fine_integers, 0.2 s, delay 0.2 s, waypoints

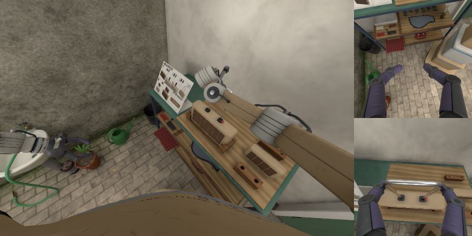R 598 -224 1177, 48 -56 -67, -76 -65 0, 112, tips 0 -65 147, 0 63 147. L 313 453 1036, 29 -50 -82, -87 -50 0, 45, tips 0 31 146, 0 -31 146. Base. Head 2 52. Camera 91 5 1588, 61 2 -79, 3 -100 0
59801,-22362,117714,23607,-10875,10484,11166,0,-6528,14698,0,6298,14741,31282,45263,103565,23709,-13753,7519,4513,0,3092,14556,0,-3081,14639,0,0,0,339,9080

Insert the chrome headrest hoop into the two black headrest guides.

59806,-22313,116923,23602,-10965,10414,9679,0,-3080,14836,0,1150,14391,31254,45298,103560,23713,-13751,7522,4580,0,3138,14549,0,-3131,14636,-8,-3,9,311,9058
